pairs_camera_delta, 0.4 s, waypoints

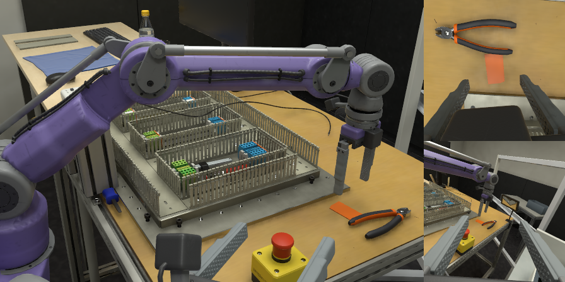R 67 100 455, 49 -33 81, 86 7 -50, 80. L 299 87 988, 0 89 45, -79 28 -55, 80. Camera 593, 0 -89 -45

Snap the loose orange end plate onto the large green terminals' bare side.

R: position x=+0 y=+0 z=+0 | L: position x=-1 y=+59 z=+30 rotation rx=+0.1 ry=-0.4 rz=-0.1 grip=-33
